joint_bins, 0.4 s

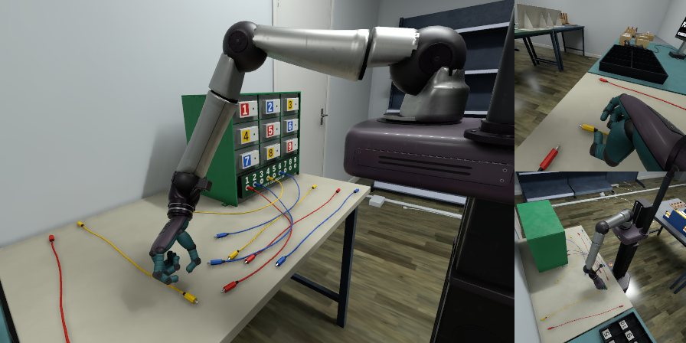R joints -23 82 6 70 -125 -54 80, 400 347 39, -52 2 -86, -1 100 3, 11, tips 17 29 106, 17 66 108, 6 44 74, -10 40 66, -22 39 59. Torso joints 866. Base. Camera -9 576 418, 61 -73 -31, -77 -63 -3

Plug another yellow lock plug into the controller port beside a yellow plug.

125 136 130 126 129 131 121 29 128 128 128 128 128 128 128 128 128 128 128 128 128 128 128 128 128 128 128
